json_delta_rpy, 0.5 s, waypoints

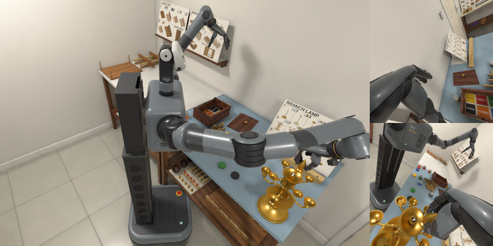R 588 -312 332, 0 0 -100, -33 94 0, 19, tips 17 27 123, 25 64 125, 6 61 124, -14 43 56. L 400 549 496, 0 0 -100, -98 20 -1, 96, tips 17 13 122, 29 -106 123, 6 -107 125, -18 -107 121. Base. Camera 39 -809 966, 10 77 -63, 100 -9 5

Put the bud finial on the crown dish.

{"right": {"position": {"x": -22.8, "y": -8.1, "z": -10.0}, "rotation": {"roll": 0.4, "pitch": 1.2, "yaw": -0.3}, "grip": 0.04, "thumb": {"thumb_x": 2.1, "thumb_y": 14.8, "thumb_z": -4.0}, "index": {"index_x": -1.0, "index_y": -8.1, "index_z": -2.9}, "middle": {"middle_x": 0.0, "middle_y": -6.7, "middle_z": -3.1}, "ring": {"ring_x": 0.1, "ring_y": 0.0, "ring_z": -0.1}}, "left": {"position": {"x": 0.1, "y": -1.3, "z": 0.8}, "rotation": {"roll": -0.1, "pitch": -0.2, "yaw": 0.0}, "thumb": {"thumb_x": 0.0, "thumb_y": -0.1, "thumb_z": 0.0}}}
